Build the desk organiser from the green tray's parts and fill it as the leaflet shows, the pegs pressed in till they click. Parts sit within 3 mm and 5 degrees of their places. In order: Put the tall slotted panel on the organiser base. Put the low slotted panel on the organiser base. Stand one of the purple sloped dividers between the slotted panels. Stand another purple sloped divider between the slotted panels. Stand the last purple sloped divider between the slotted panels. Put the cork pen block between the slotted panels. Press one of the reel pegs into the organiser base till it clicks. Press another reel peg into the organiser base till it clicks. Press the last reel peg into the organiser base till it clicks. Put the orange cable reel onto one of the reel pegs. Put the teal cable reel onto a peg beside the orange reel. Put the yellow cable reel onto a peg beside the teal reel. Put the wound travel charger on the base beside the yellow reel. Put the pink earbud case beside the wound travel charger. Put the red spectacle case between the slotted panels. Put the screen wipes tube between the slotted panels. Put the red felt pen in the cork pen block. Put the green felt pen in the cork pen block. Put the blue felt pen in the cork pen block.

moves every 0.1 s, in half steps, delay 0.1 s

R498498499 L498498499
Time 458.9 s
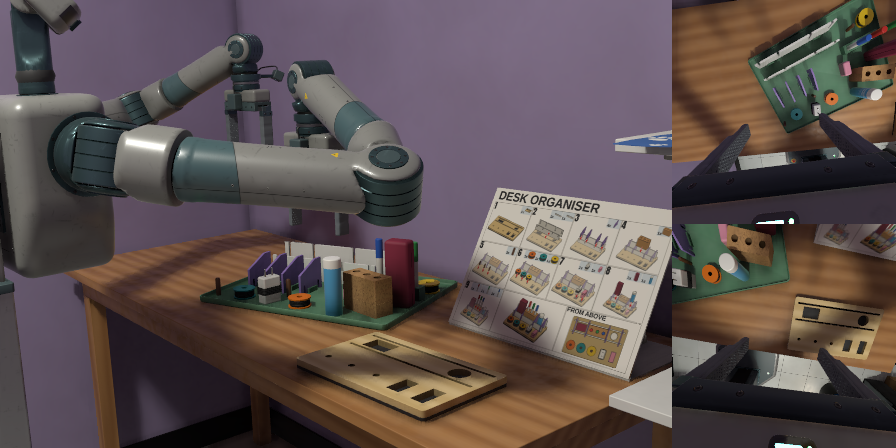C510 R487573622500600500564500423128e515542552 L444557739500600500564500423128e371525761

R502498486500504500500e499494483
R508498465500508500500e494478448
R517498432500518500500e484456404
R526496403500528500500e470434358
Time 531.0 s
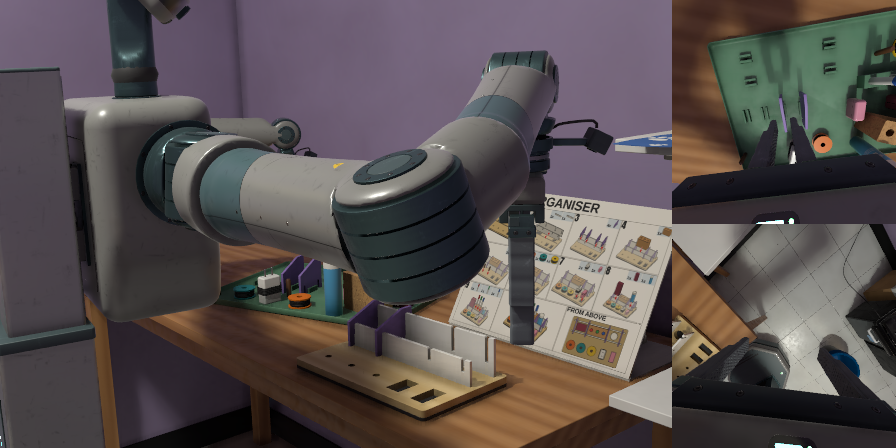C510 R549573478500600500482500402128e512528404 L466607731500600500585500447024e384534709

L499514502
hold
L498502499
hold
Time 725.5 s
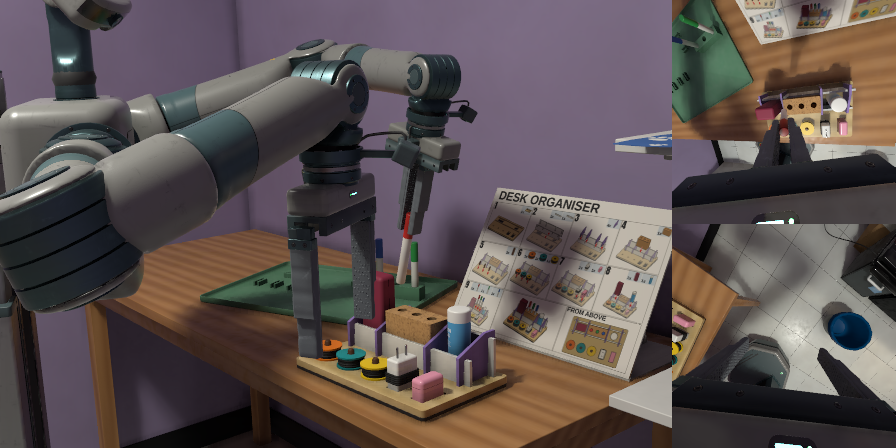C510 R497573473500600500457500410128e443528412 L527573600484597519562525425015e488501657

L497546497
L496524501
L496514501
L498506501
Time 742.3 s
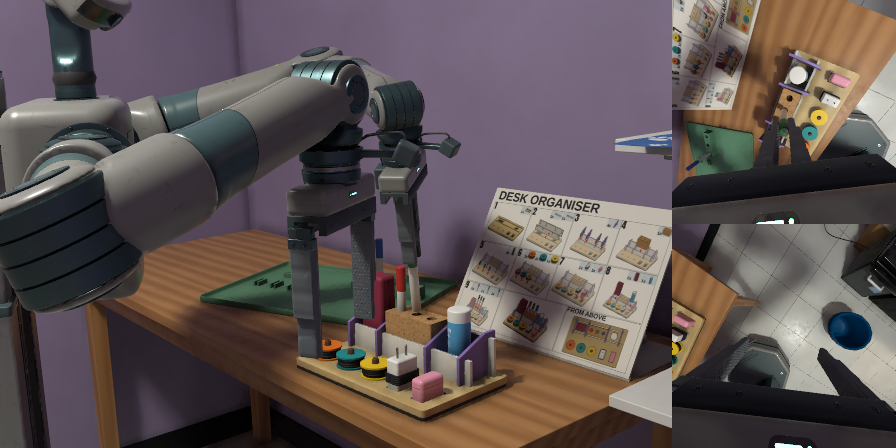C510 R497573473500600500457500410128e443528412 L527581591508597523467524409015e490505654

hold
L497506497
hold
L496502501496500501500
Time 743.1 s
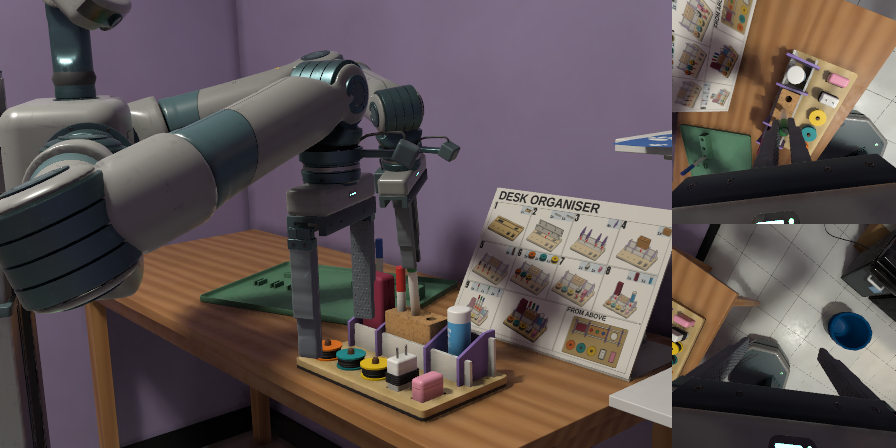C510 R497573473500600500457500410128e443528412 L527583591507598519466521408015e490507656

L502498513486500504500
L501500513486500504500
L502500513486500504500
L502502513486498504500
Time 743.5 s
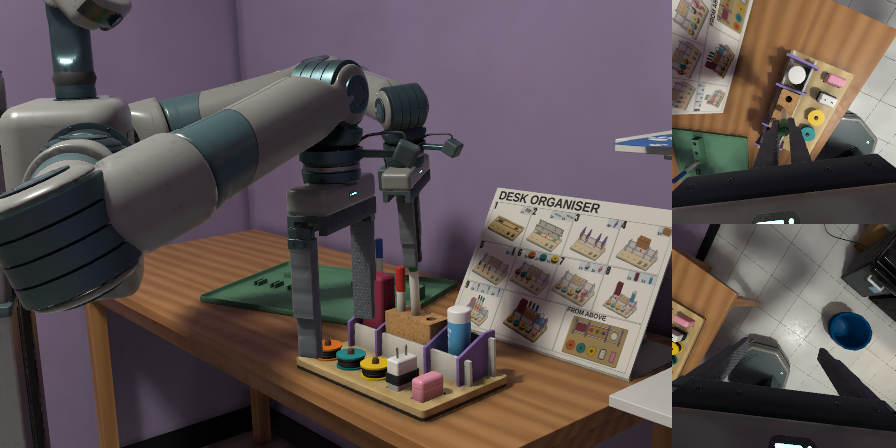C510 R497573473500600500457500410128e443528412 L528584593505599512466513407015e489509661

L502502513487500502500
L501502513489500503500
L501502511489500503500
L501504511489500503500
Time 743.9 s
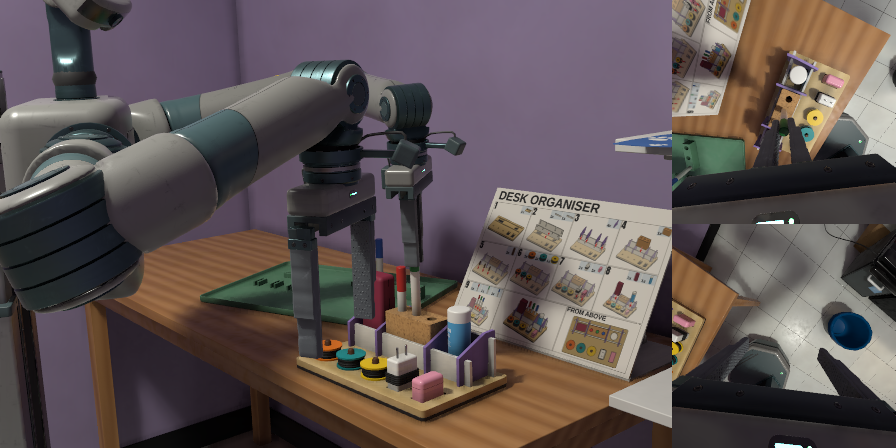C510 R497573473500600500457500410128e443528412 L528584595503600506466507406015e488511666

L501508511491500504500
L499510510491500504500
L500512508
L499512504
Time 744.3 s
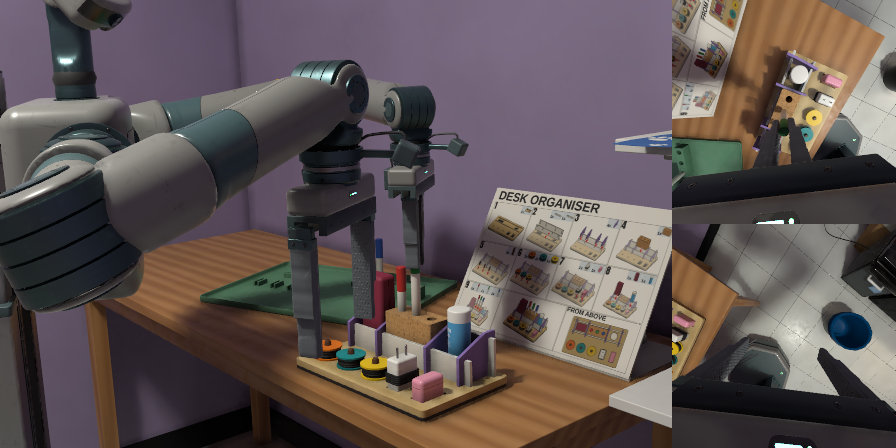C510 R497573473500600500457500410128e443528412 L529586596501600501466501406015e487514670

L498514501
L498514501
L498514501
L498514501
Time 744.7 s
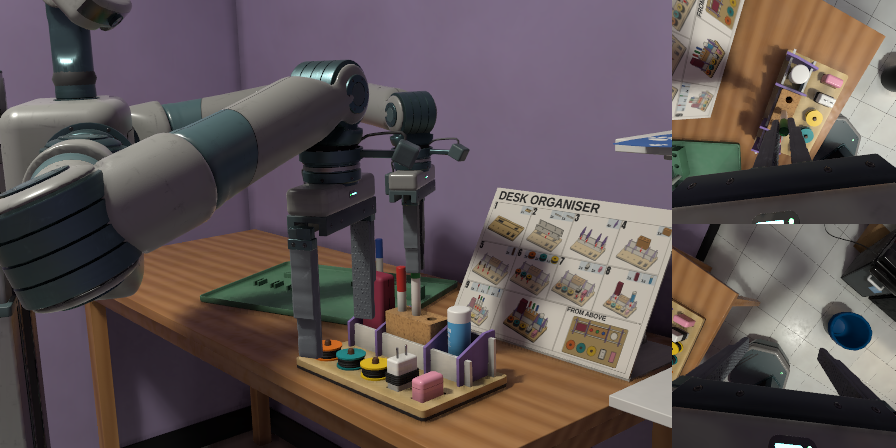C510 R497573473500600500457500410128e443528412 L529588596500600500466500406015e487516671

L498514501
L498514501
L498514501
L498514501
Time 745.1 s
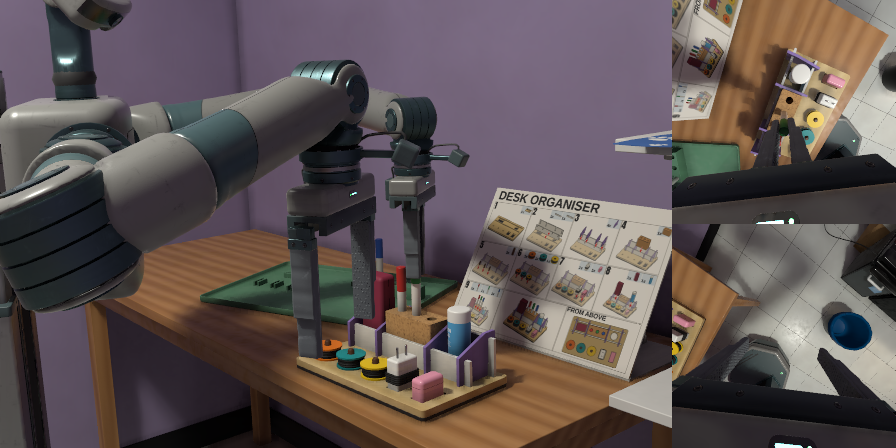C510 R497573473500600500457500410128e443528412 L529590596500600500466500406015e487517671

L498514501
L498514501e501502498
L498514501e501502498
L498514501e501502498
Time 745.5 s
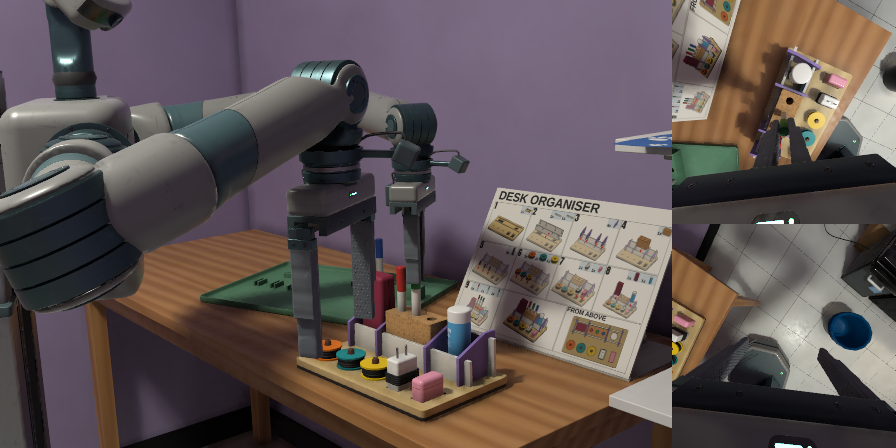C510 R497573473500600500457500410128e443528412 L529593597500600500466500406015e487518671

L498514501e504510495
L498512501
hold
hold
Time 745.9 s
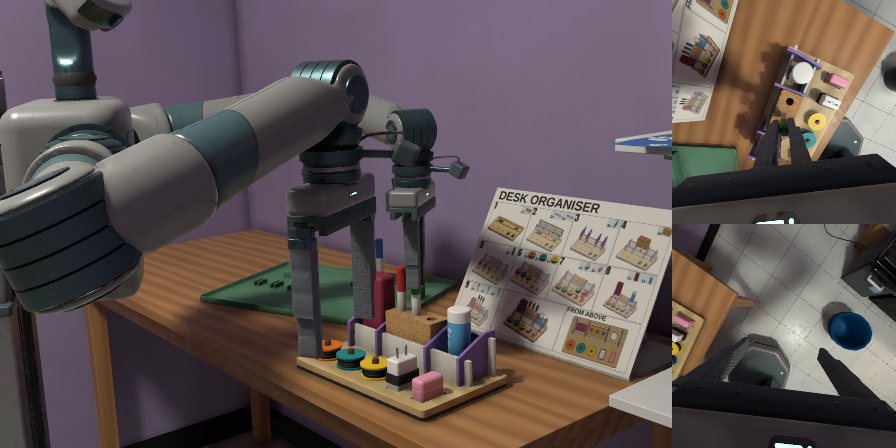C510 R497573473500600500457500410128e443529412 L529595596500600500466500406015e487519671

L498500501
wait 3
L498500501500500500520
hold
hold
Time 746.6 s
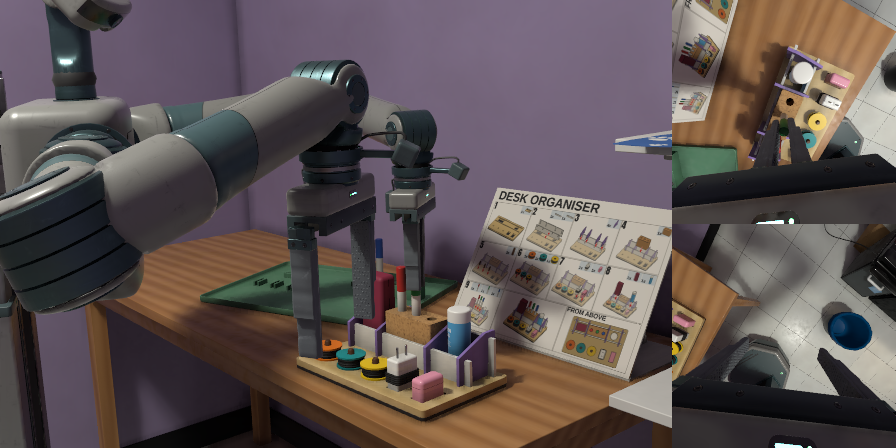C510 R497573473500600500457500410128e443529412 L529595596500600500466500406018e487519671

hold
L498496501
L498478501
L499456504
L497426512
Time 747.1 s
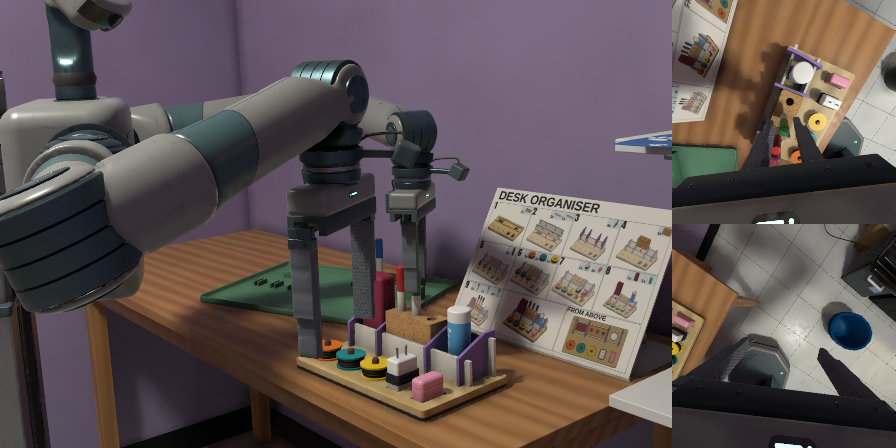C510 R497573473500600500457500410128e443529412 L529595596500600500466500406035e487519671

L495404524
L493396540
L490402557
L489420582e463460558
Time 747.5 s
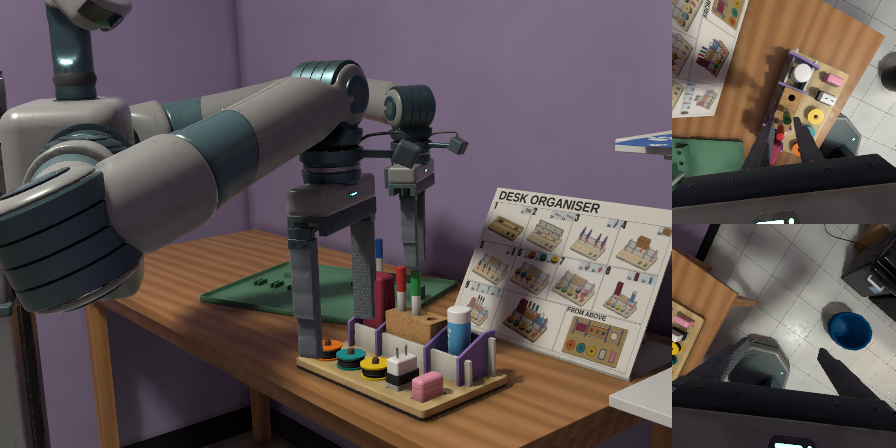C510 R497573473500600500457500410128e443529412 L529583599501600500466500406035e485513673

L485442604e454470572
L483466624e446486588
L482488636e442502594
L482502643e437512596
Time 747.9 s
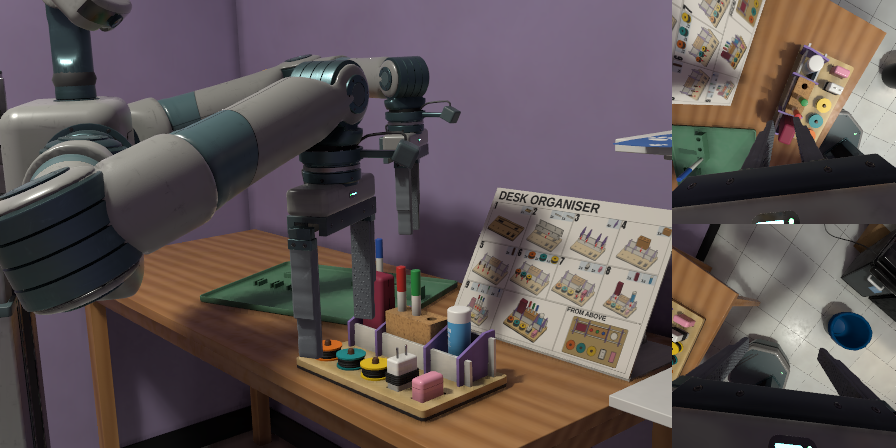C510 R497573473500600500457500410128e443529412 L527573613501600500466500406035e479507684

L482510645e433518595
L482514645e433520589
L480514644e430520584
L480516644e429522580
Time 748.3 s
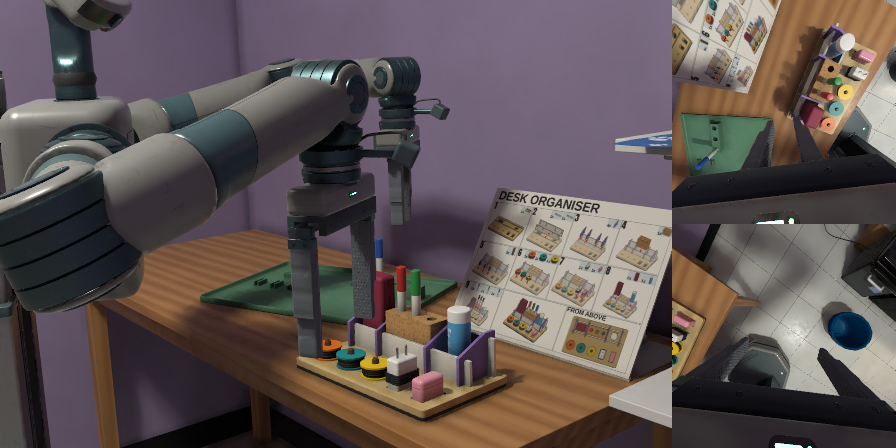C510 R497573473500600500457500410128e443529412 L526574634500600499466500406035e469509699

L479516646e429522573
L481516646e428522569
L481516646e427524565
L482516645e432524557
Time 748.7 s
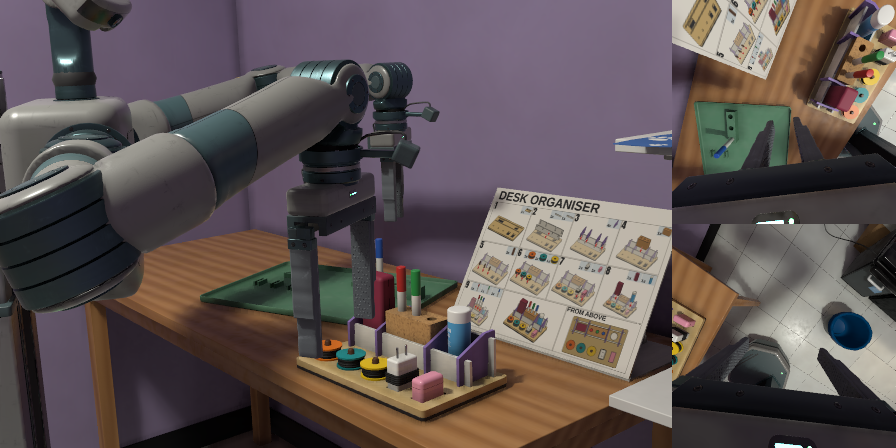C510 R497573473500600500457500410128e443529412 L523576656500600499466500406035e458513711

L480518644e431520553
L480520644
L482524645
L481526638
